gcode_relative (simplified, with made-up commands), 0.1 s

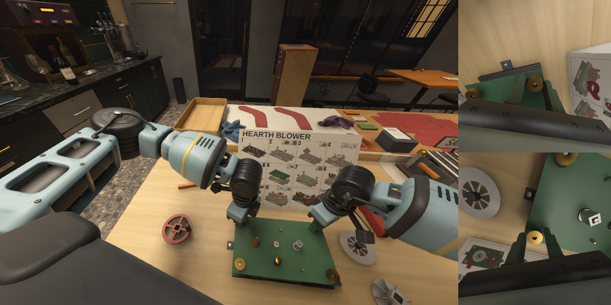R 484 -155 69, -1 0 -100, -72 69 0, 34. L 421 77 69, 1 0 -100, 98 -19 1, 34. Base. Camera 184 30 560, 71 27 -65, 36 -93 0

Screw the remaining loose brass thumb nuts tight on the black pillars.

T1 G91 G1 X0.0 Y0.0 Z0.0 A0.0 B0.0 C0.0 S17.3
T2 G91 G1 X0.0 Y0.0 Z0.0 A0.0 B0.0 C0.0 S20.0
